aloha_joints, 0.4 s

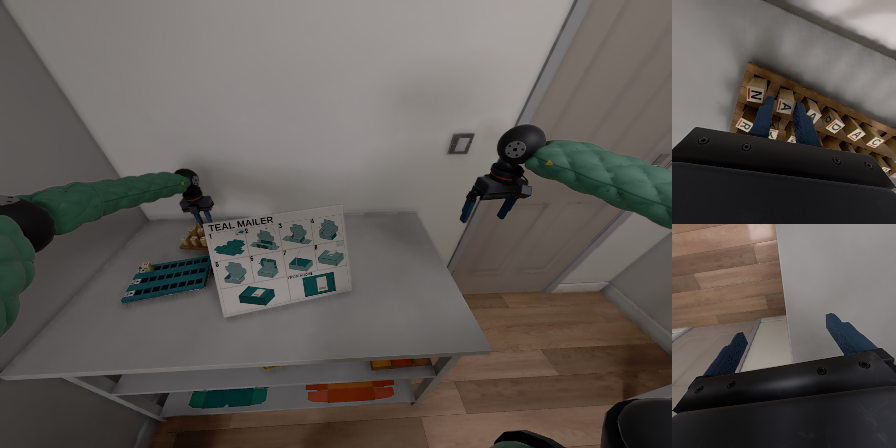R joints 59 82 -52 120 -90 98 -144, 601 -517 1081, 0 0 -100, 0 100 0, 110. L joints 87 36 -110 52 -78 71 14, 1007 445 852, 0 0 -100, -1 -100 0, 28. Torso joints 708. Base. Camera 149 -15 1478, 77 -11 -63, -15 -99 0
[1.521, 0.625, -1.928, 0.905, -1.354, 1.238, 0.245, 0.25, 1.027, 1.440, -0.906, 2.089, -1.572, 1.708, -2.516, 1.00, 0.708, 0.000, 0.000, 0.000]

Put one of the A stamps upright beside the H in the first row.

[1.513, 0.622, -1.928, 0.901, -1.357, 1.227, 0.248, 0.25, 1.027, 1.440, -0.906, 2.088, -1.572, 1.707, -2.517, 1.00, 0.708, 0.000, 0.000, -0.001]
